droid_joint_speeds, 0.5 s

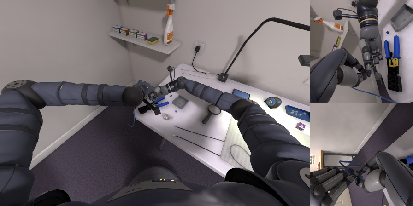R joints 60 33 -74 75 137 -57 35, 515 6 877, -63 78 1, 62 51 -59, 0, tips 14 36 124, 16 56 126, 7 45 65, -10 42 57, -22 41 53. L joints 85 26 -96 121 29 -81 58, 515 15 894, 38 23 -89, -78 61 -17, 0, tips 15 -40 124, 17 -52 126, 6 -45 63, -10 -43 56, -22 -42 51. Torso joints 614. Base. Head -6 52. Camera 125 -8 1319, 62 -6 -78, -10 -100 0

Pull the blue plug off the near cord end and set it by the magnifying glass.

[-0.02, 0.01, 0.01, 0.00, 0.00, -0.01, -0.02, 1.00, 0.000, 0.000, 0.000, 0.000, 0.000, 0.000, 0.000, 0.000, 0.000, 0.000, 0.000, 0.000, 0.000, 0.000, 0.000, 0.00, 0.00, 0.00, 0.00, 0.00, 0.00, 0.00, 1.00, 0.001, -0.007, -0.003, 0.001, 0.010, -0.004, 0.000, 0.000, 0.000, 0.000, 0.000, 0.000, -0.002, 0.000, -0.003, 0.000, 0.000, 0.000, 0.000, 0.00, 0.00]
